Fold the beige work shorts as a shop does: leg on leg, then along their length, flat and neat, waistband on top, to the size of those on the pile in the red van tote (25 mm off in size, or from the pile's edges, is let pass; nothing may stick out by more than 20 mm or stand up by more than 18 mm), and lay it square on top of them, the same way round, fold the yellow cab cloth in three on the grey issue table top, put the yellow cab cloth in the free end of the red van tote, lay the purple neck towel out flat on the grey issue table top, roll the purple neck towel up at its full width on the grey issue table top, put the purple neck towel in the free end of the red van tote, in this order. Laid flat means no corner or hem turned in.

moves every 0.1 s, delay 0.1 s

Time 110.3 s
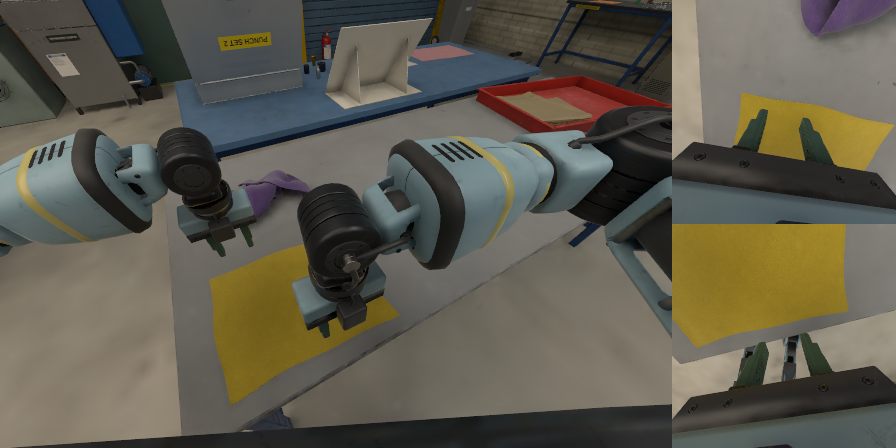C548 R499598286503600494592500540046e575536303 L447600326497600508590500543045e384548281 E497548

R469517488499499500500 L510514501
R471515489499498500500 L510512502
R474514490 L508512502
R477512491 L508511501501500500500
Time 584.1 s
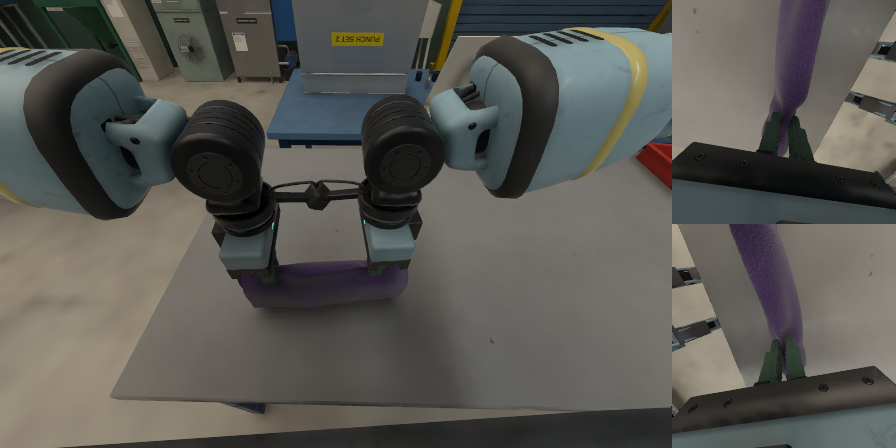C548 R514583302500600500497500600008e589511293 L473583300500600500504500400014e399515286 E497548

R501510484 L500510484
R501511487e498501501 L500511486
R501511489e497500501 L500512489
R501511490 L501512491
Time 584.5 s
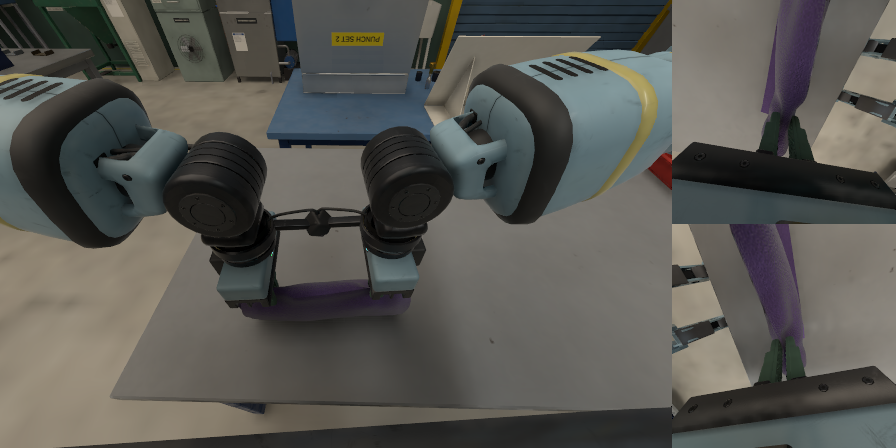C548 R514588296500600500497500600008e589512293 L473588293500600500504500400014e399517286 E497548

R500511492 L501511492
R500511494 L500510494
R500509496 L500509495
R500505498
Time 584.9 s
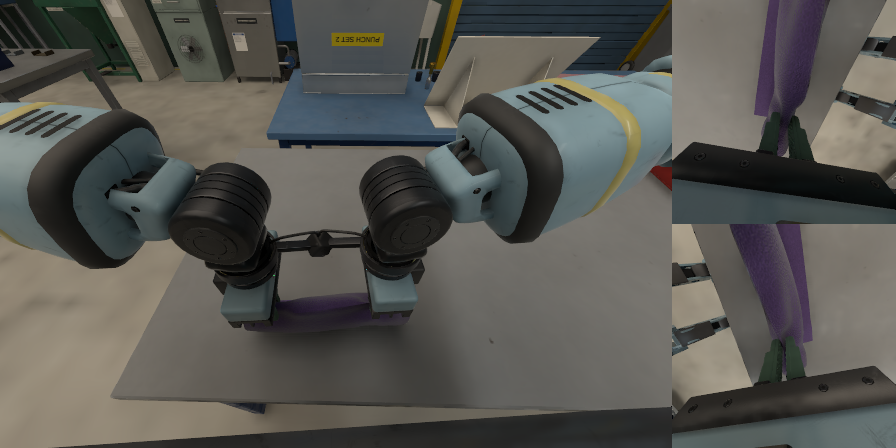C548 R514593292500600500497500600008e587513294 L473593290500600500504500400014e399519287 E497548

hold
L500500500
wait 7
R501501498498500500500 L500501499498500500500
R501503497496500500500 L500503498496500500500
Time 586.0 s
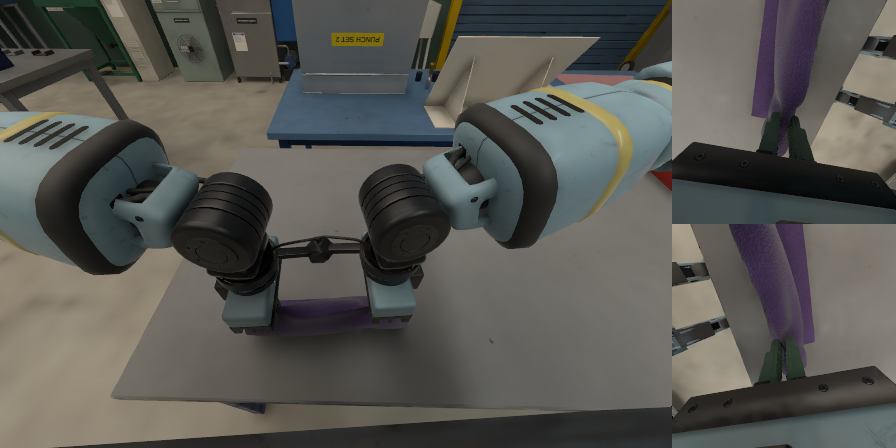C548 R514594292500600500497500600008e587514295 L473594289500600500504500400014e400520288 E497548

R500505496494500499500 L500504497494500500500e500503501
R500505496493500499500 L500505496493500500500e500502501
R500505496492500500500 L500505495492500499500
R500505495491500500500 L501505495491500499500
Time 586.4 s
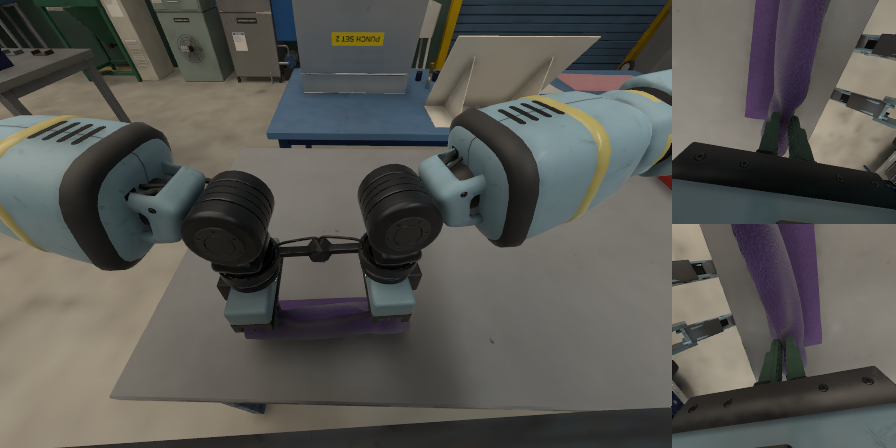C548 R514595290500600491497509599007e587516296 L474596288500600491504491400014e400521288 E497548

R500506495490500499500 L500506496490500500500
R500507495490500499500 L500507495490500500500
R501507495489500499500 L500507495490500500500
R501507495489500499500e498510503 L500507495489500499500
